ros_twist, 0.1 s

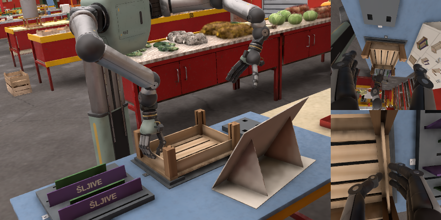R 418 -280 56, 15 -18 -97, -36 -93 11, 12, tips 0 -15 144, 23 14 146, 0 14 146, -23 14 146. L 601 177 252, -19 -48 -86, 94 -35 -1, 126, tips 0 76 145, 23 -74 147, 0 -74 147, -23 -74 147. Base. Camera 1294 -1302 722, -58 74 -34, 81 58 -10

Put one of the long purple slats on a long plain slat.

right_twist: {linear: {x: 0.000, y: -0.014, z: 0.106}, angular: {x: 0.00, y: 0.01, z: -0.09}}
right_gripper: {position: 0.014}
right_thumb: {thumb_x: 0.000, thumb_y: -0.009, thumb_z: 0.008}
right_index: {index_x: 0.000, index_y: 0.000, index_z: 0.000}
right_middle: {middle_x: 0.000, middle_y: 0.000, middle_z: 0.000}
right_ring: {ring_x: 0.000, ring_y: 0.000, ring_z: 0.000}
left_twist: {linear: {x: 0.000, y: 0.000, z: 0.000}, angular: {x: 0.00, y: 0.00, z: 0.00}}
left_gripper: {position: 0.126}
left_thumb: {thumb_x: 0.000, thumb_y: 0.000, thumb_z: 0.000}
left_index: {index_x: 0.000, index_y: 0.000, index_z: 0.000}
left_middle: {middle_x: 0.000, middle_y: 0.000, middle_z: 0.000}
left_ring: {ring_x: 0.000, ring_y: 0.000, ring_z: 0.000}
cmd_vel: {linear: {x: 0.000, y: 0.000}, angular: {z: 0.00}}
